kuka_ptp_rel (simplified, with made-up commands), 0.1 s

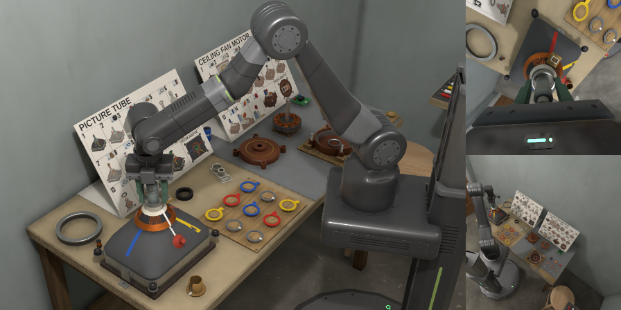R joints -28 46 73 0 62 109, 590 207 199, -1 -1 -100, -99 -16 1, 46. Torso joints 493. Base. Camera 152 1361 1198, 16 -80 -58, -98 -20 0

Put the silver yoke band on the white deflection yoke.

PTP_REL {A1 0.02, A2 0.27, A3 0.08, A4 0.00, A5 -0.34, A6 -0.02}
GRIP(37.2)
